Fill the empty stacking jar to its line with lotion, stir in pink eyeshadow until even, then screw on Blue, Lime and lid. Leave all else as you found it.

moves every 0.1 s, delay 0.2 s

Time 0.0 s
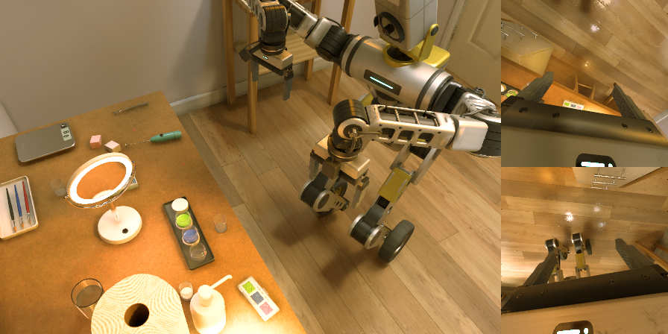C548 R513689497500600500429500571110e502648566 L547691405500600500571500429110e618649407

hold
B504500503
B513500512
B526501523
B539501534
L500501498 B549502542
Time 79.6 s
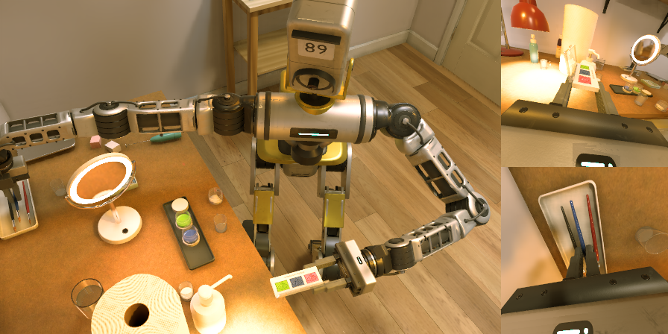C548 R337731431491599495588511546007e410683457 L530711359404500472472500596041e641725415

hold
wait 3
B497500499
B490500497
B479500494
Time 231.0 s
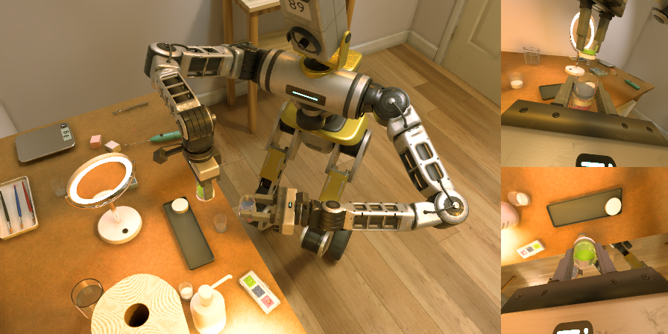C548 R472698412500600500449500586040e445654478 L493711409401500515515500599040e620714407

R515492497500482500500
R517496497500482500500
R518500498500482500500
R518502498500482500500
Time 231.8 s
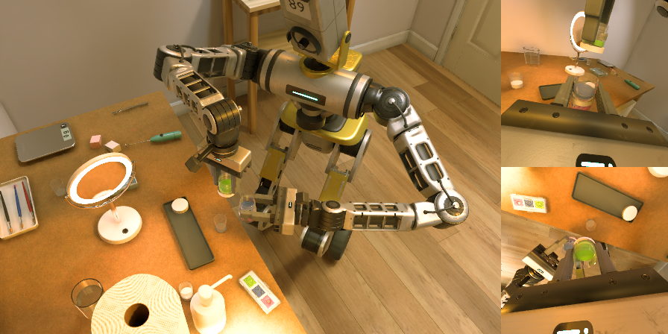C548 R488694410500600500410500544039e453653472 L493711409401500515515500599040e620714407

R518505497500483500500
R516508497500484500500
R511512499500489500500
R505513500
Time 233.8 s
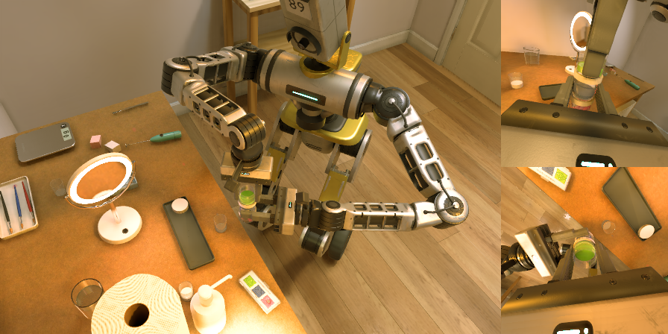C548 R497704409500600500401500515039e456658467 L493711409401500515515500599040e620714407

hold
R500500500500522500500e501493503
R500500500500544500500
R500499500500552500500 L501499500
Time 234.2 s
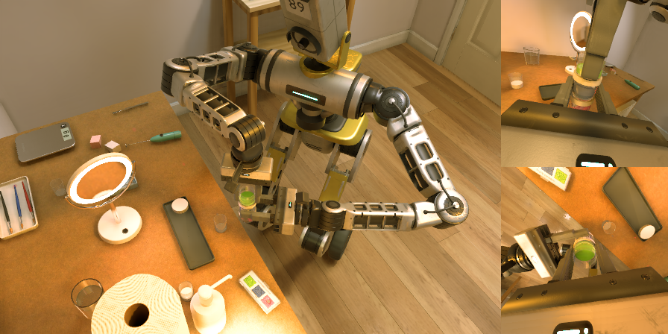C548 R497704409500600500404500527039e456657467 L493711409401500515515500599040e620714407

R500499500500553500500
R500500500499553500500
R500500500499552500500e503489504 L500500499
R500500500500552500500
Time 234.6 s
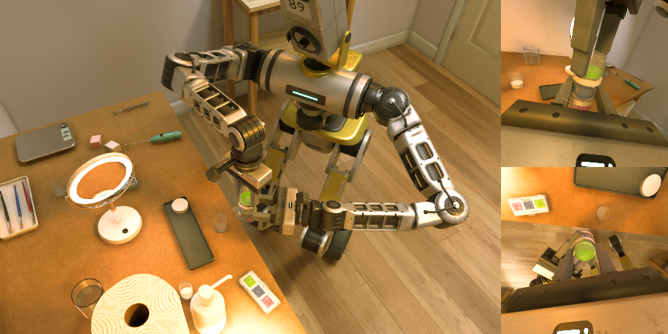C548 R497704409500600500444500583039e457653468 L494711409401500515515500599040e620714407

R500499500500553500500
R500500500499553500500
R500500500499553500500e505489504 L500499500
R500500499500553500500
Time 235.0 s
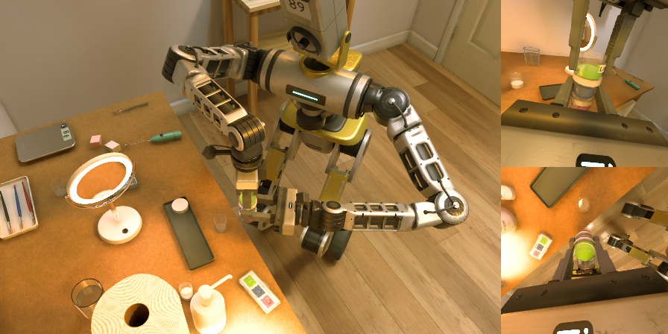C548 R497704409500600500529500596039e458649470 L494711409401500515515500599040e620714407

R500499499500553500500 L500499500
R500500500499553500500
R500500500499552500500e508487504
R500500499500552500500
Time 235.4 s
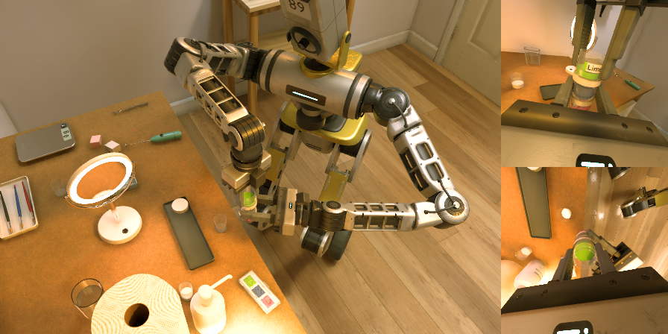C548 R497704409500600500584500554039e461645471 L494711409401500514514500599040e620713407

R500500499500553500500 L500500500
R499500500500553500500 L499500501
R499500500500553500500
R500500500500553500500e513487504
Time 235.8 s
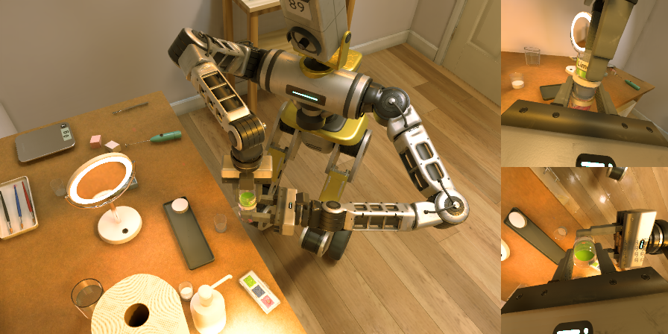C548 R497704409500600500595500468039e464640473 L493711409401500515515500599040e620713407

R500499499500553501500
R500499500500553501500 L500499501
R499500500499552500500e509493502
R500500500499552500500e504497501
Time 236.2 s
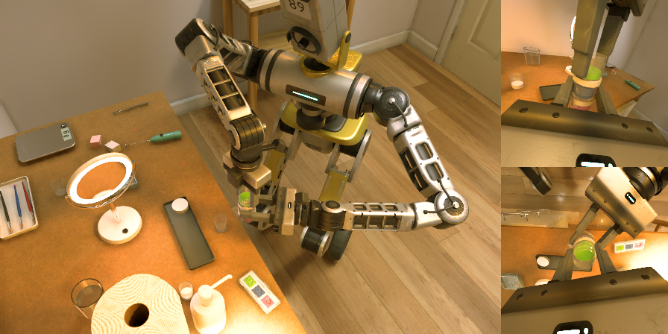C548 R497704409500600500543500409039e470635474 L493711409401500515515500599040e619713407

R500500499500549500500e500500499
R500500499500531500500 L501500500
hold
hold
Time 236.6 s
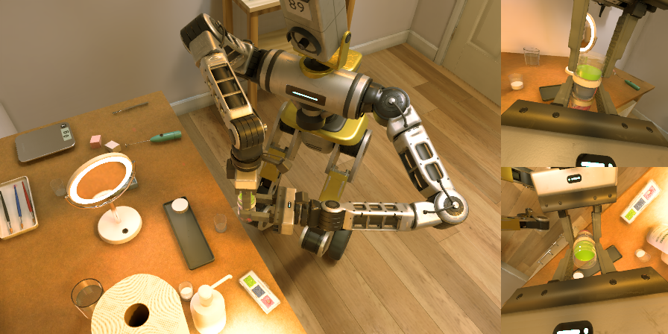C548 R497704409500600500479500402039e471634474 L493711409401500515515500599040e619713407

hold
R499500500500501500515
hold
R500500500500500500500
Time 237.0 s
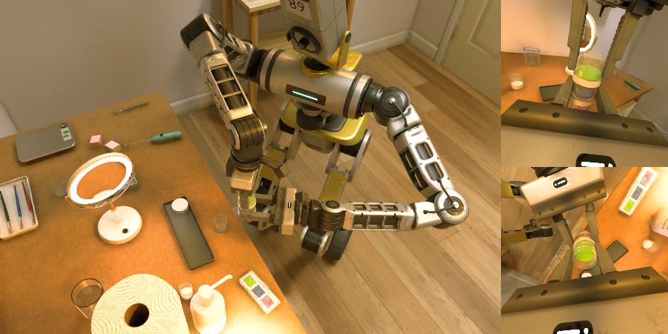C548 R497704409500600500477500403044e471634474 L493711409401500515515500599040e619713407

hold
R501500500500487500500
R501500501500465500500
R500500501500451500500
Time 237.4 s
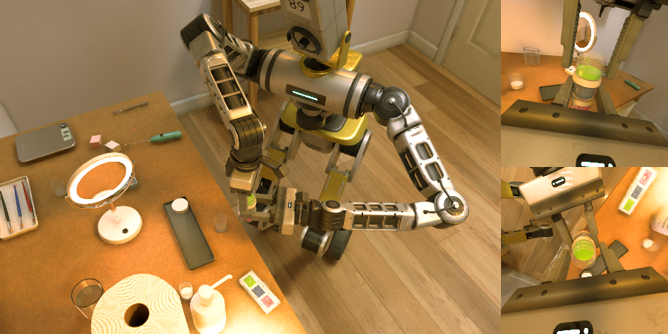C548 R497704408500600500479500402054e471635474 L493711409401500515515500599040e620713407

R500500500500446500500 L500499500
R500500500500446500500
R500500500500446500500
R500500500500445500500 L501500500
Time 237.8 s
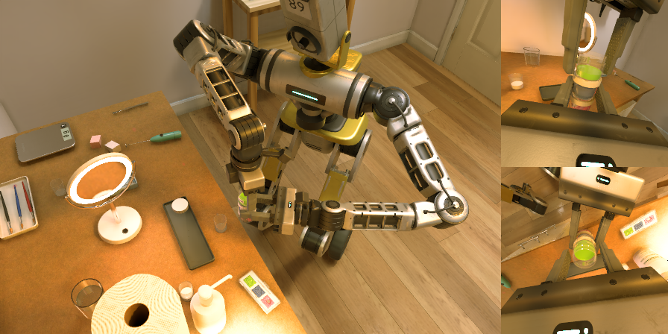C548 R497704409500600500550500413054e465640473 L493711409401500515515500599040e620713407

R500500500500445500500
R500500500500446500500e494509497
R500500500500446500500
R500500500500446500500
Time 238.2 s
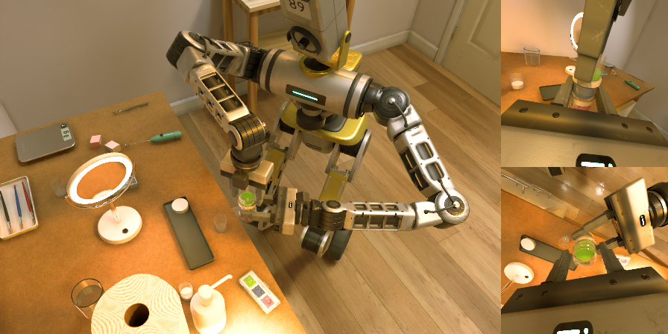C548 R497703409500600500598500478054e461645471 L494711409401500515515500599040e620713407

R500500500500446500500
R500500500500446500500
R500500500500445500500
R500501500500445500500e497508497
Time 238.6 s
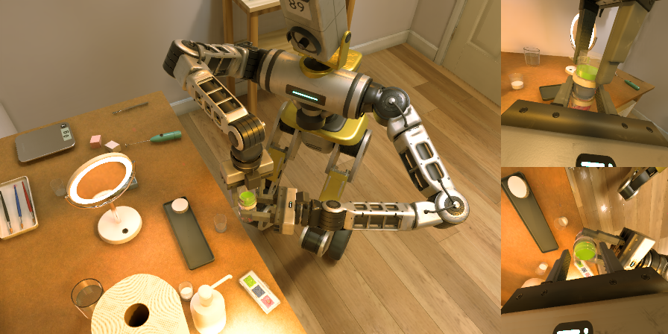C548 R497703409500600500582500557054e458650469 L494711409401500515515500599040e620713407

R500500500500446500500
R500500500500446500500
R500500500500446500500
R501500500500445500500
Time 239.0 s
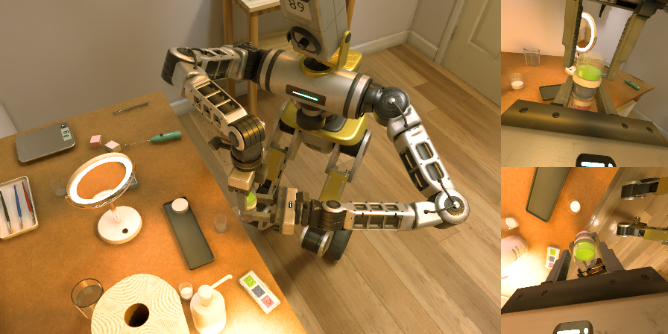C548 R497703409500600500514500599054e456654468 L494711409401500515515500599040e620713407

R500500500500445500500e499506497
R500501500500446500500
R500500500500446500500
R500500500500445500500
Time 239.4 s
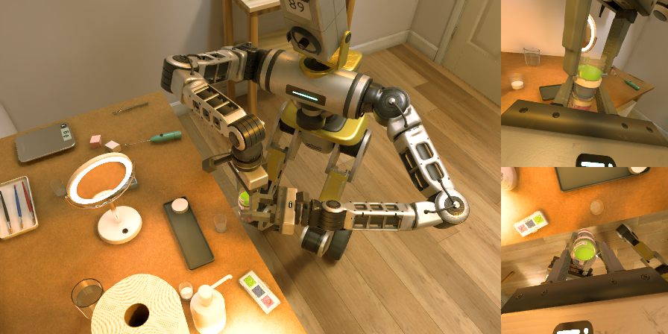C548 R497704409500600500429500571054e455657467 L494711409401500515515500599040e620713407

R500500500500445500500
R500500500500446501500
R500500500500446500500e501504497
R500500500500458500500
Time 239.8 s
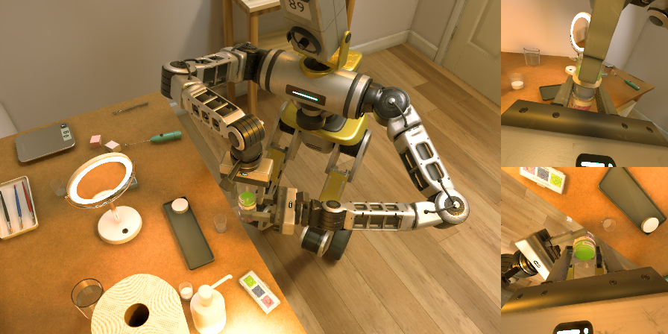C548 R497704409500600500400500495054e455661466 L494711409401500515515500599040e620713407

R500500500500480500500
hold
hold
R500500500500500500460
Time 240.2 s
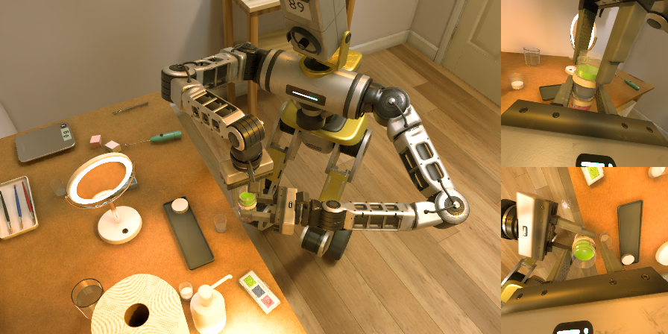C548 R497704409500600500409500458054e455662466 L494711409401500515515500599040e620713407

R500500500500500500460
R500500500500500500460
hold
R500500500500513500500
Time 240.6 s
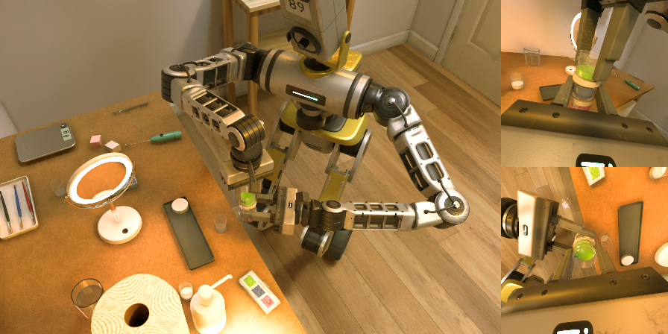C548 R497704409500600500409500458040e455662466 L494711409401500514514500599040e620713407

R500500500500534500500
R500500500500549500500
R500500500500554500500
R500500500500554500500e502490503
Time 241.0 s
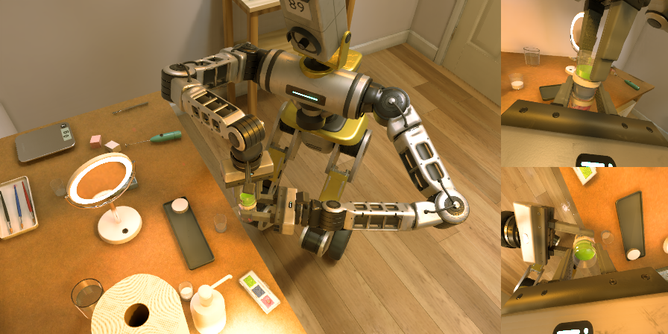C548 R497704409500600500400500490040e455661466 L494711409401500515515500599040e620713407

R500500500500554500500 L500499500
R500500500500555500500
R500500500500555500500
R500500500500554500500
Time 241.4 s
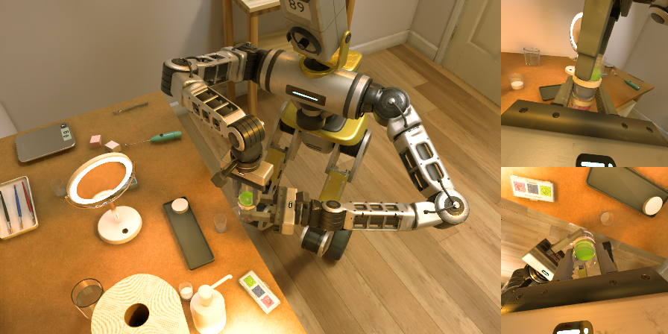C548 R497704409500600500433500574040e456657467 L494711409401500515515500599040e620713407

R500500500500554501500
R500500499500554501500e504489503
R500500499500554500500
R500500500499555500500
